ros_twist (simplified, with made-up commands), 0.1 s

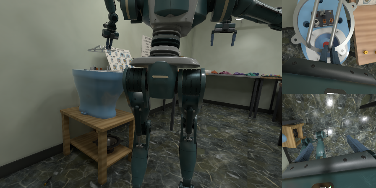R 346 -297 1024, -1 0 -100, 0 -100 0, 110. L 273 485 985, 29 32 -90, 75 -66 0, 10. Base. Camera -726 -75 846, 95 27 -18, 28 -96 5

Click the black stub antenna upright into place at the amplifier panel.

right_twist: {linear: {x: 0.000, y: 0.000, z: 0.000}, angular: {x: 0.00, y: 0.00, z: 0.00}}
right_gripper: {position: 0.110}
left_twist: {linear: {x: 0.000, y: 0.000, z: 0.000}, angular: {x: 0.00, y: 0.00, z: 0.00}}
left_gripper: {position: 0.000}
cmd_vel: {linear: {x: 0.271, y: -0.114}, angular: {z: 0.15}}
